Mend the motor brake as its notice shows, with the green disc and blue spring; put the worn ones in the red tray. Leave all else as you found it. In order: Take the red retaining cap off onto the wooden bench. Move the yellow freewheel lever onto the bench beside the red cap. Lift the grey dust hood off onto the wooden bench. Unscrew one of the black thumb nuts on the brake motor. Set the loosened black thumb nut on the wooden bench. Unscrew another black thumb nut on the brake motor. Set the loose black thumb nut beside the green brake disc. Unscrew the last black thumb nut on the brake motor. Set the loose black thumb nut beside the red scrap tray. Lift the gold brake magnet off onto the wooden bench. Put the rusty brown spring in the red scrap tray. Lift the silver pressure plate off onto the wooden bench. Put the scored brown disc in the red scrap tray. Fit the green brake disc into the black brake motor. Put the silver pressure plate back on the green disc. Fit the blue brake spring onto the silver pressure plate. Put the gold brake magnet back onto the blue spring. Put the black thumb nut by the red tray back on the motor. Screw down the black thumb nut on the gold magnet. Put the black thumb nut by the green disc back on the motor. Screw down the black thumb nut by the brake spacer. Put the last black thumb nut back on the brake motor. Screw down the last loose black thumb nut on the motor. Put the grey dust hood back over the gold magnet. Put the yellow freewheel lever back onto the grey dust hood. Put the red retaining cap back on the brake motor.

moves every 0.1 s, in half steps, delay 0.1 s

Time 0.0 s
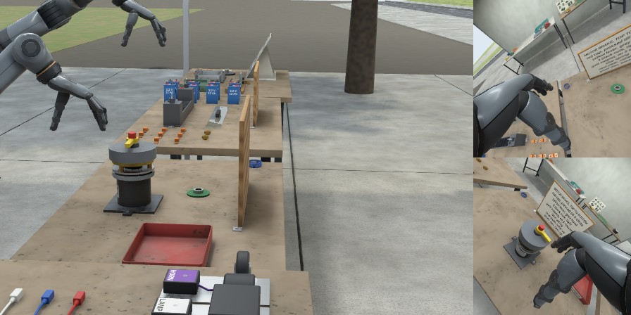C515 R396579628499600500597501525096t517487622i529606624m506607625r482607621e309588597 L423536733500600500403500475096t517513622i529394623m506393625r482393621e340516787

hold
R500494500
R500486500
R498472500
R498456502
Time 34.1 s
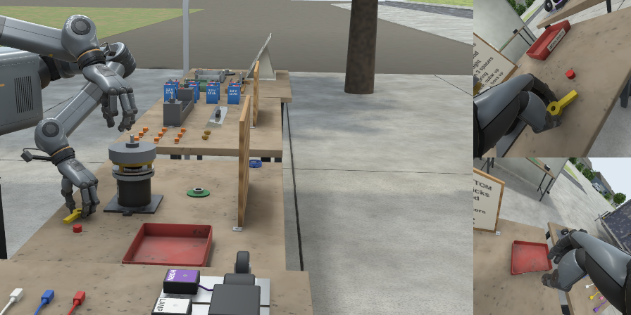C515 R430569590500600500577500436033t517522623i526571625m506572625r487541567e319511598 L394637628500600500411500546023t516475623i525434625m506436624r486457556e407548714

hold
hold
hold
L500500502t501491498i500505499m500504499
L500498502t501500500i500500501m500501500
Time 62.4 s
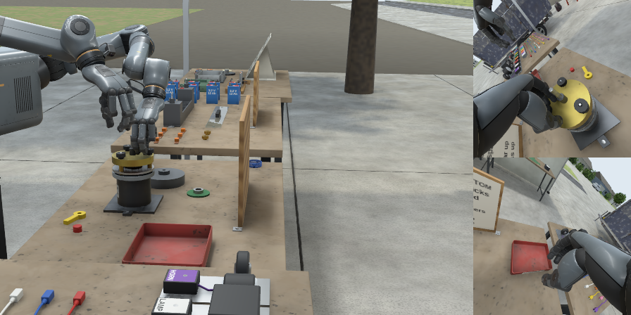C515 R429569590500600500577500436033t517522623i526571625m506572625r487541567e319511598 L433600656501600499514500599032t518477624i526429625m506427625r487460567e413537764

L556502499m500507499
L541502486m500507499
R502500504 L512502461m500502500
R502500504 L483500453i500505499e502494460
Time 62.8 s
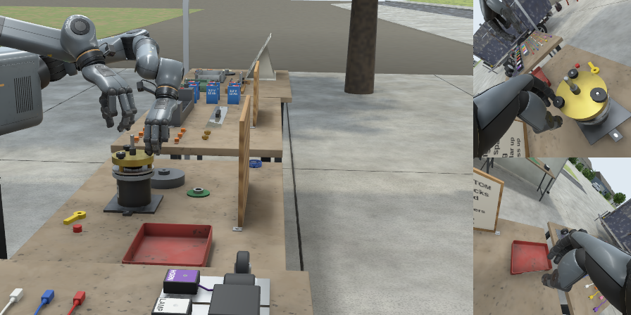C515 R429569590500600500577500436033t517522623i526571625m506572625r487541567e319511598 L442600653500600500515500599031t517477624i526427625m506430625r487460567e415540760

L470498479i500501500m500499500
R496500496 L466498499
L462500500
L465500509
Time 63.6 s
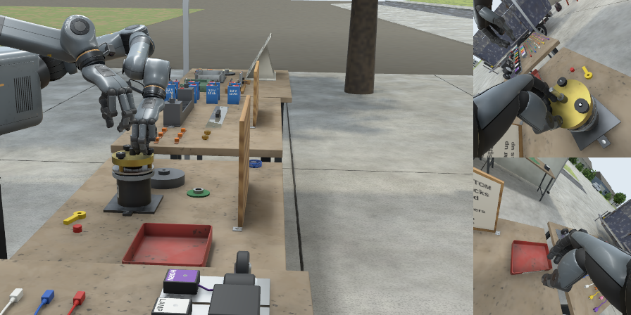C515 R429569590500600500577500436033t517522623i526571625m506572625r487541567e319511598 L434600656501600499515501599033t518476623i526429625m506424626r487460567e413537764

R504500500 L556502499m500506499
L536504497m500506499
R502498504 L493504487m500501500
R501498506 L466502483i499506499e499488490
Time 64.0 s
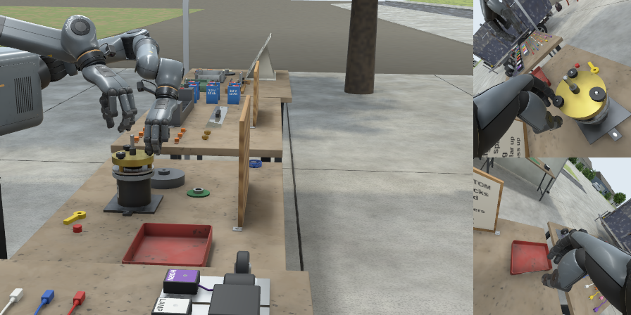C515 R430569590500600500577500436033t517522623i526571625m506572625r487541567e319511598 L442600655500600499514500599033t517477624i526426625m506430625r487460567e414539761

L475500488
R496500496 L491498493i500501500
Li500499500
Lt500495500i500504500m500505500
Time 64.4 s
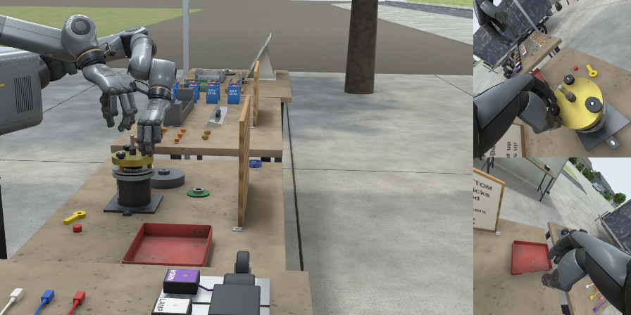C515 R429569590500600500577500436033t517522623i526571625m506572625r487541567e319511598 L437600653500600500514500599031t517477624i526430625m506429625r487460567e414538760

hold
Lt500495500m500506500
L500500500t500495500i500504500m500506500
Lt500495500i500504500m500505500
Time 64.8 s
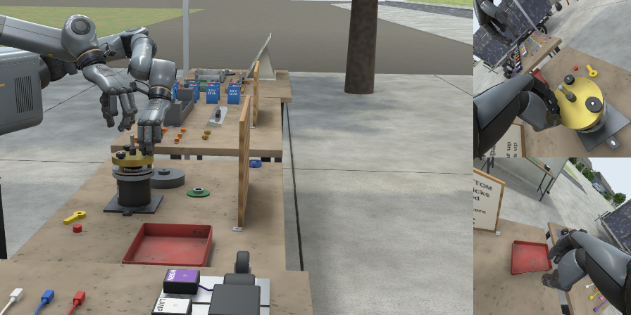C515 R430569590500600500577500436033t517522623i526571625m506572625r487541567e319511598 L437600653500600500514500599021t517473624i525434624m506435625r487460567e414538760

Lt500501500i500504500m500506500
Lt500496499i500501500m500502499
Lt501487497i500504499m500504498r500500498
Lt502479494i499507498m500507496r500500497
Lt502483495i500506498m500506497
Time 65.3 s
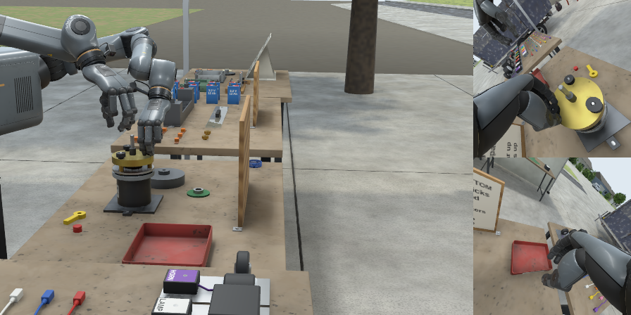C515 R429569590500600500577500436033t517522623i526571625m506572625r487541567e319511598 L437600653500600500514500599018t517472624i525437625m506439625r487460566e414538760

L500500498500494500500t502482495i499507498m500507497r500500497
L500498498500482500500r500500497
R500500500 L500496498500472500500t502481494i499508497m500508497
L500496498500466500500t502479493i499509497m500509496r500500497
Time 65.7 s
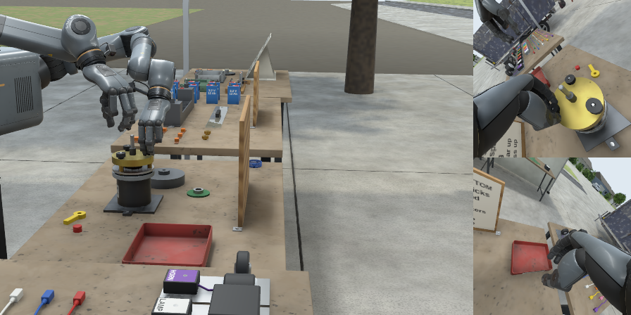C515 R430569590500600500577500436033t517522623i526571625m506572625r487541567e319511598 L437600653500600500508500600016t517471624i525437625m506439624r487460562e414537760

L500496498500462500500t504478493e488466505
L502494498498462500500r500500497
L502492498498470500500r500499498
L502490498
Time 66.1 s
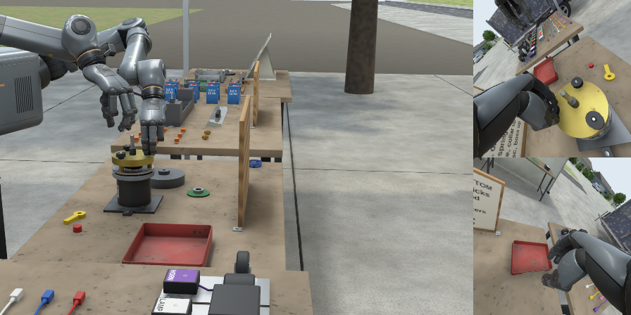C515 R430569590500600500577500436033t517522623i526571625m506572625r487541567e319511598 L437600653500600500481500598016t513470623i525438624m506438625r487460559e412531761

L500490498500496498500t509479493r500499499
hold
Lt504478493r500499499
hold
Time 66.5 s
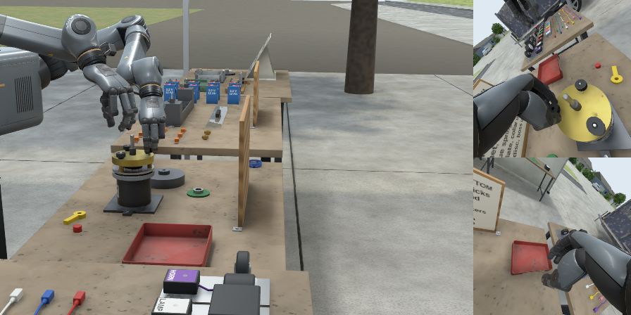C515 R430569590500600500577500436033t517522623i526571625m506572625r487541567e319511598 L438599653501600500475500597015t518470624i525437624m506440624r487459558e411529762

L498498498
L500496498
L500492498t501480493m500507497r500499499
L500484500
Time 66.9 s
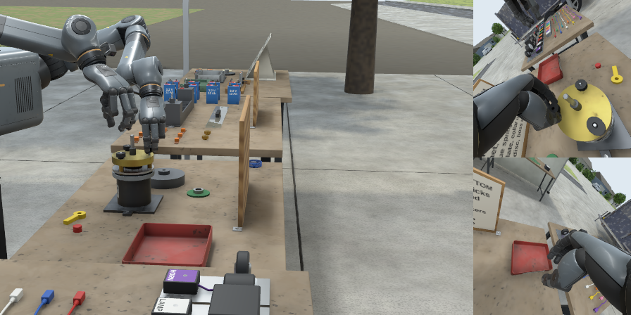C515 R430569590500600500577500436033t517522623i526571625m506572625r487541567e319511598 L438599653501600500475500597015t518470624i525437624m506440624r487458557e411529762

L500474500
L494462505500504500500e493484509
L486448519500514500500e488480521
L475448533500524500500
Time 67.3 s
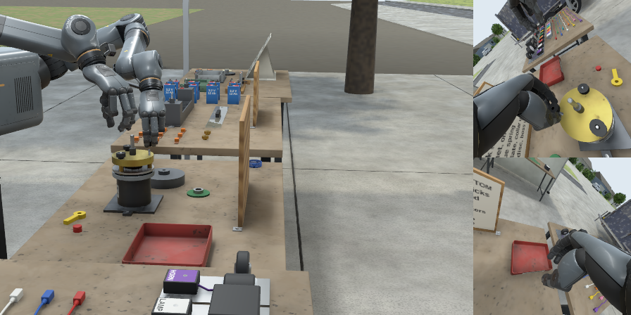C515 R430569590500600500577500436033t517522623i526571625m506572625r487541567e319511598 L437593653501600500476501597015t517470623i525436625m506439624r486457556e410527763

L466464543500530502500
L463488550502536502500
L461512550502538500500
L460530548500538500500
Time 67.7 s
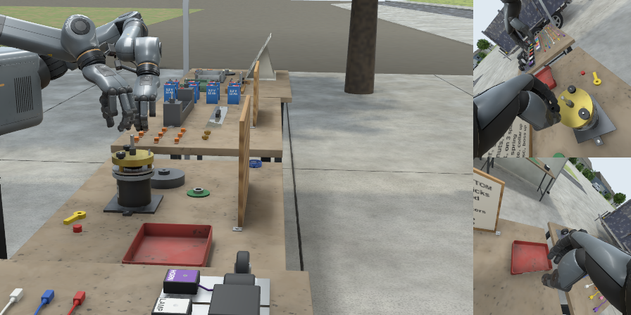C515 R429569590500600500577500436033t517522623i526571625m506572625r487541567e319511598 L431585662501600499498501600015t517469623i525436625m506439624r486457556e408527772

L460542548500538502500
L461550550502536502500
L463554550502536502500e495520527
L464564546502536502500e496520522
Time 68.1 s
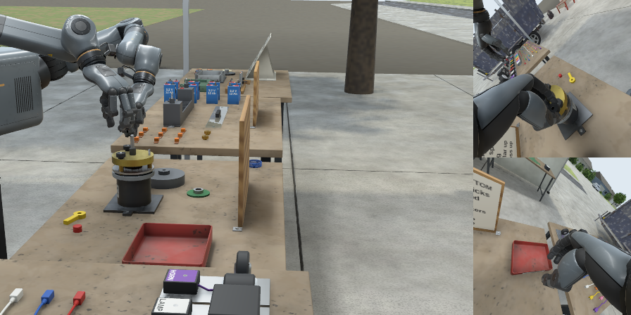C515 R430569590500600500577500436033t517522623i526571625m506572625r487541567e319511598 L422594673500600499526501597015t517469623i525436625m506439624r486457556e407532780

L466582541502532500500e502530516
L470594539500528500500e505536510
L473596535500526500500e507534505
L477594528500522500500e510532495
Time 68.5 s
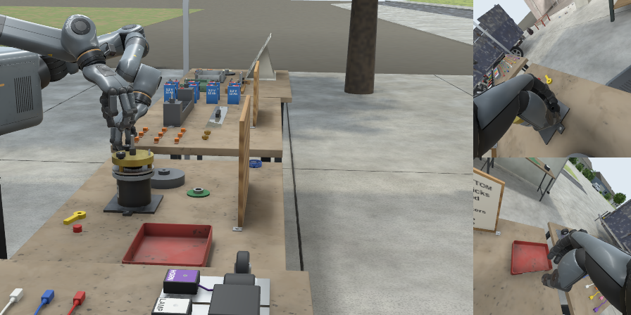C515 R430569590500600500577500436033t517522623i526571625m506572625r487541567e319511598 L414611682500600500549500587015t517469623i525436625m506439624r486457556e406538784

L480590522500518500500e511534491
L487574515500512500500
L495550509500506500500
L498528504
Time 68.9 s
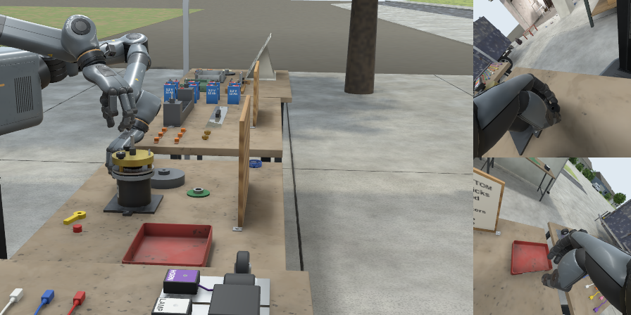C515 R430569590500600500577500436033t517522623i526571625m506572625r487541567e319511598 L410630687500600499561501579015t517469623i525436625m506439624r486457556e409546784

L498510500
Lt501482494i499511497
hold
hold
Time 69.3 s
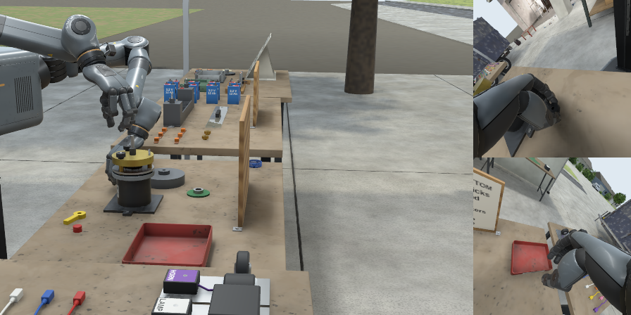C515 R430569590500600500577500436033t517522623i526571625m506572625r487541567e319511598 L410634688500600500561501579015t517469623i525436625m506439624r486457556e409547783

L500508500
L500518500
L500520500
L500514500
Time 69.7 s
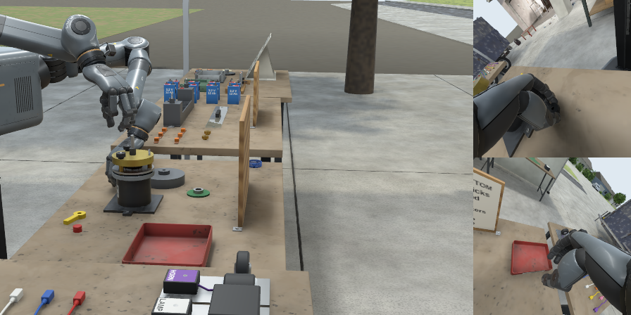C515 R430569590500600500577500436033t517522623i526571625m506572625r487541567e319511598 L410635688500600499561500579015t517470623i525436625m506439624r486457556e409548783

L500508500
hold
hold
hold
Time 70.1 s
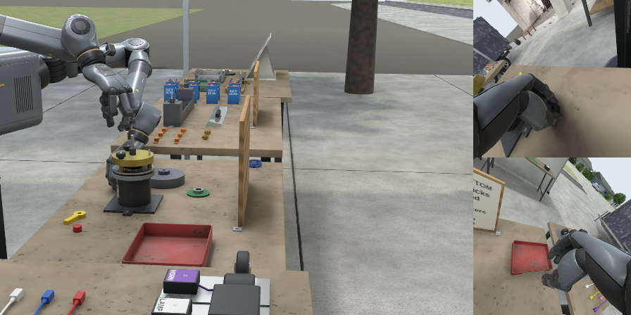C515 R429569590500600500577500436033t517522623i526571625m506572625r487541567e319511598 L410637688500600499561500579015t517470623i525436625m506439624r486457556e410549782

L500502500t501490498i500505499m500504499
L500498500t500499500i500500501m500501500
Lt500501500i500499500m500499500
L500498500t500501500i500498500m500498500
Lt500502499i500498499m500498499
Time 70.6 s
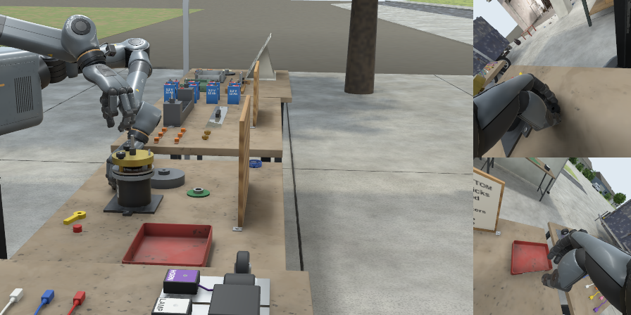C515 R430569590500600500577500436033t517522623i526571625m506572625r487541567e319511598 L410637688500600500561500579018t517472624i525435625m506438625r486457556e410549782

L500496500t500502500i500497500m500497500
L500494500t500508500i501492500m500490500r500502504
L500494500t500506500i501494500m500492500r500503506
Lm500494500r500502507
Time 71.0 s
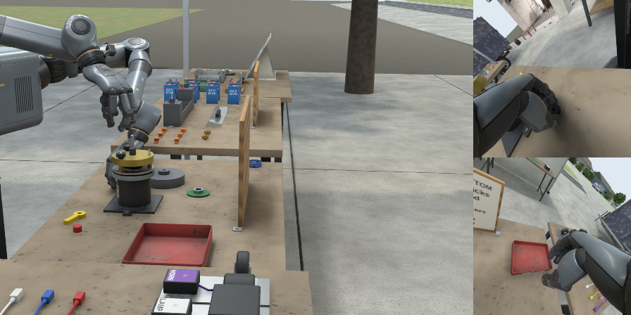C515 R430569590500600500577500436033t517522623i526571625m506572625r487541567e319511598 L410637688500600499561501579023t516473623i525433625m506435624r486457556e409549782

Lr500501506
Lr500500504
Lr500500503
L500498500
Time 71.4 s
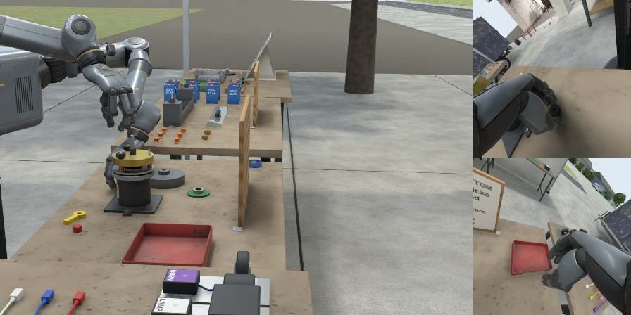C515 R430569590500600500577500436033t517522623i526571625m506572625r487541567e319511598 L410636688500600499561500579035t516479623i526427625m506428625r487460565e409549783

L500484500
L502468500500498500500i500501500
L512452503500490500500t501496500i500503500m500502500
L524442504500482500500t500499500i500501500m500501500e486468517
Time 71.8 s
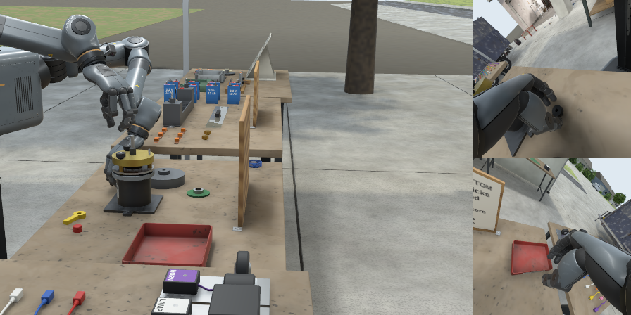C515 R430569590500600500577500436033t517522623i526571625m506572625r487541567e319511598 L410633688500600499561500579035t516479623i526427625m506428625r487460566e409547784

L537442505500474500500
L547450506500466502500t500501500
L551454507500464500500
L551456507500464500500
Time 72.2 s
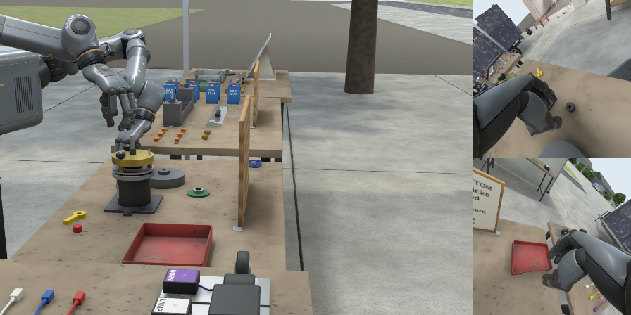C515 R429569590500600500577500436033t517522623i526571625m506572625r487541567e319511598 L418621689500600500544501590032t517478623i526429625m506429625r487460566e405541788

L547460506500464500500
L542462502502464500500
L532466497500464500500
L525468494500462498500
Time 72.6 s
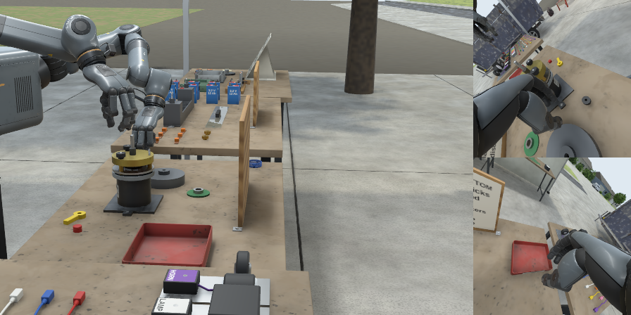C515 R430569590500600500577500436033t517522623i526571625m506572625r487541567e319511598 L429611690500600500518500598032t517478623i526429625m506429625r487460566e402538791

L522468494500462500500e490478501
L519468492500464500500
L519468490500464498500
L515470489500464500500
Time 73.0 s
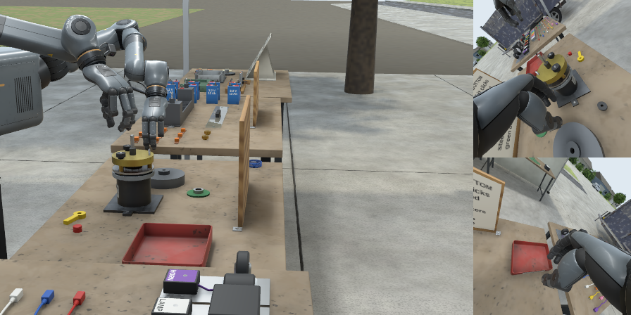C515 R430569590500600500577500436033t517522623i526571625m506572625r487541567e319511598 L434604688500600500489500599032t517478623i526429625m506429625r487460566e400533792

L511470489500464500500
L509468487500462500500
L504468483500462500500
L500468482498464500500
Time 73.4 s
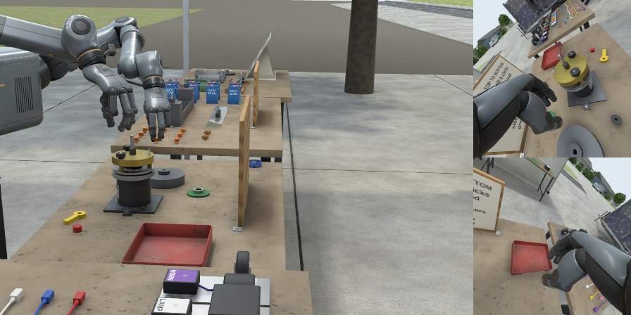C515 R430569590500600500577500436033t517522623i526571625m506572625r487541567e319511598 L437597686500600501462499592032t517478623i526428625m506429625r487460566e399531792

L496470480498464500500
L494470478500462500500
L492468479500462500500
L492468479500464500500e509480471
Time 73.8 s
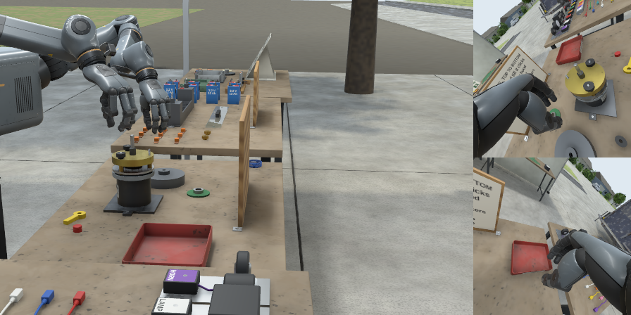C515 R430569590500600500577500436033t517522623i526571625m506572625r487541567e319511598 L436591681500600500438500578032t517478623i526428625m506429625r487460566e401530789

L488470475500464500500
L479474472500464500500
L471482469500464500500
L465488465500464500500
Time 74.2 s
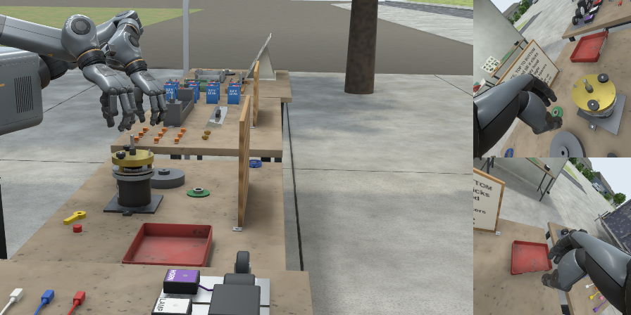C515 R430569590500600500577500436033t517522623i526571625m506572625r487541567e319511598 L433584676500600500418500558032t517478623i526428625m506429625r487460566e403526781

L462492463500462500500
L462494463500464500500
L465502467500466500500e508480433
L469512473500470500500e504484439
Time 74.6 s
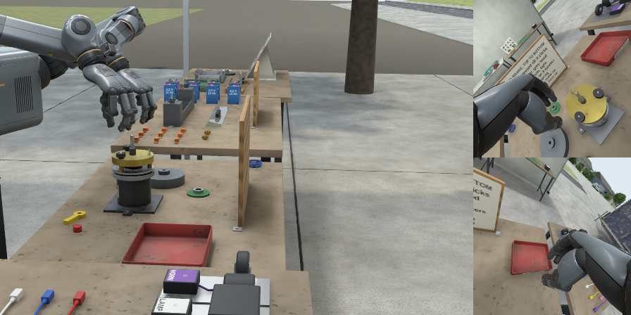C515 R430569590500600500577500436033t517522623i526571625m506572625r487541567e319511598 L425582668500600500405500533032t517478623i526428625m506429625r487460566e407522768

L480520482500482500500
L493522493
L498516500
hold
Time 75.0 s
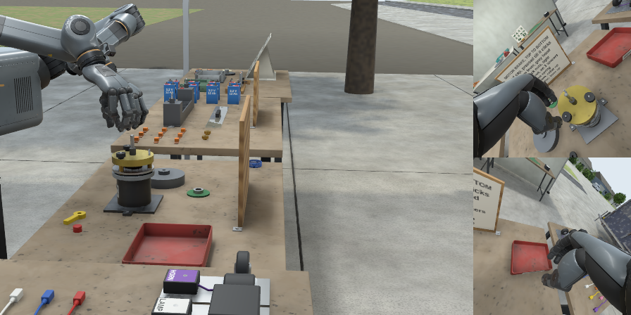C515 R429569590500600500577500436033t517522623i526571625m506572625r487541567e319511598 L421585664500600500402500518032t517478623i526428625m506429625r487460566e408521759

L500500500500500500500
L500498500
L500500500
L500508500
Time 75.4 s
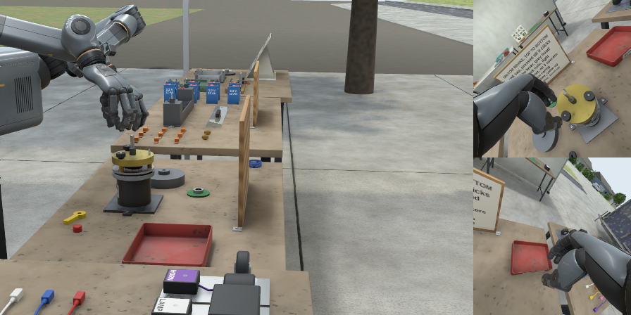C515 R430569590500600500577500436033t517522623i526571625m506572625r487541567e319511598 L421586664500600501402500518032t517478623i526428625m506429625r487460566e408521759

L500520500
L498536500
L498548500
L500548500
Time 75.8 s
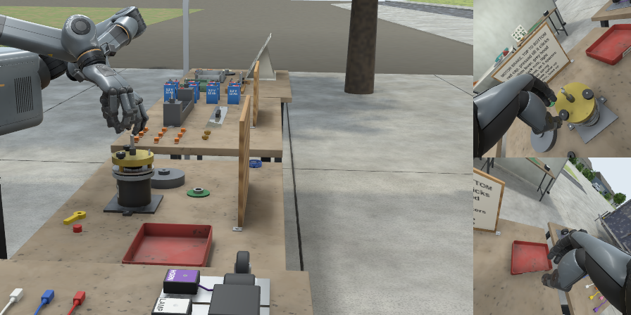C515 R430569590500600500577500436033t517522623i526571625m506572625r487541567e319511598 L421591664500600501402500518032t517478623i526428625m506429625r487460566e409523758

L500540500e507512493
L500528502498498500500
L500516500
L500508500500500500500
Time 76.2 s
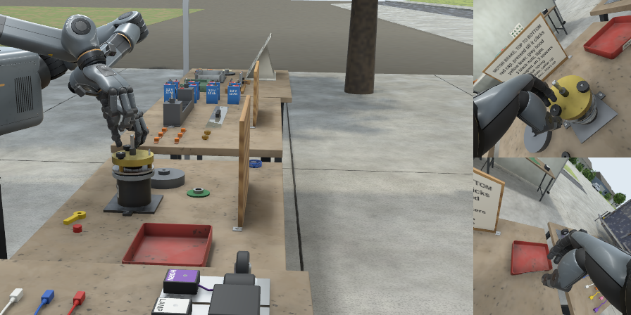C515 R430569590500600500577500436033t517522623i526571625m506572625r487541567e319511598 L421600664500600500402500518032t517478623i526428625m506429625r487460566e411526756

hold
hold
Lt500498500i500503500m500503500
Lt500496500i499506500m500505500
Lt500496500m500505500
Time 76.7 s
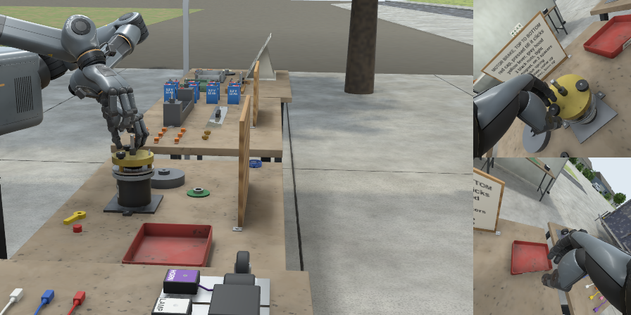C515 R430569590500600500577500436033t517522623i526571625m506572625r487541567e319511598 L421601664500600500402500518032t517477623i526429625m506429625r487460566e411527756

Lt500496500i499506500m500505500
Lt500497500i499506500m500505500
Lt500497500i499506500m500505500
Lt500501500i500501499m500505500
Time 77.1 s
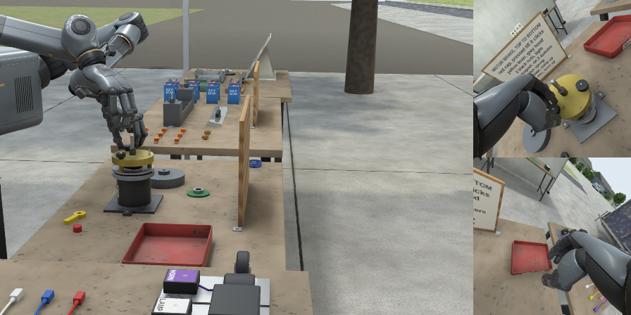C515 R430569590500600500577500436033t517522623i526571625m506572625r487541567e319511598 L421601664500600500402500518021t517473623i525436625m506436625r487460566e411527756

Lt500499500i500503499m500501500
Lt501488497i499509497m500505497r500500499
Lt502477493i499514496m500509495r500500497
hold
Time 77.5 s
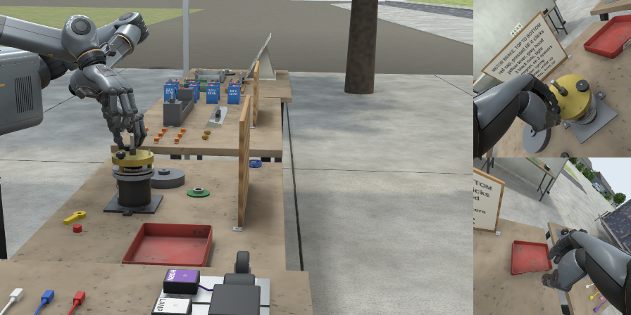C515 R430569590500600500577500436033t517522623i526571625m506572625r487541567e319511598 L421601664500600500402500518017t517472623i525437625m506438624r487460566e411527756

Li499513496m500509496r500500497
Lr500500497
Lt503480494
Lr500500497
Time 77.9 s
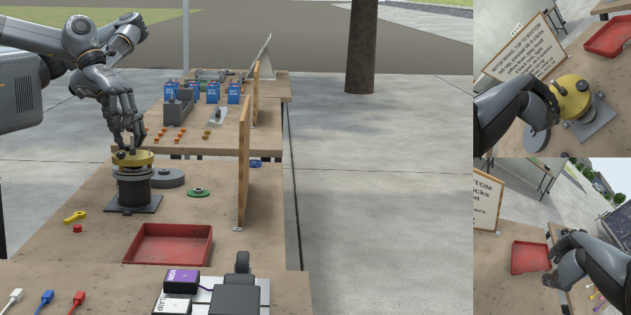C515 R430569590500600500577500436033t517522623i526571625m506572625r487541567e319511598 L421601664500600500402500518016t516471623i525438625m506439624r487460562e411527756

L498500500500494500500
L498500500500468500500r500499497
L500500500500440500500
L498500500500426500500t504480493r500499498e497498432
